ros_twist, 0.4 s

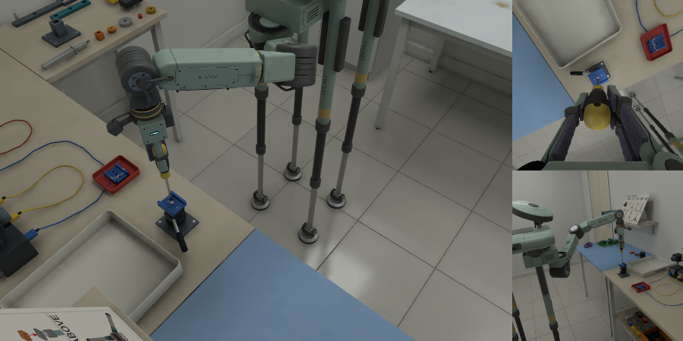R 750 102 269, 0 0 -100, -46 -89 0, 31. Base. Camera 1116 716 1025, -48 -43 -76, -65 76 -1

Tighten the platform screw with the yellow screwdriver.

twist: {linear: {x: -0.005, y: 0.003, z: -0.001}, angular: {x: 0.00, y: 0.00, z: 2.15}}
gripper: {position: 0.022}
cmd_vel: {linear: {x: 0.000, y: 0.000}, angular: {z: 0.000}}
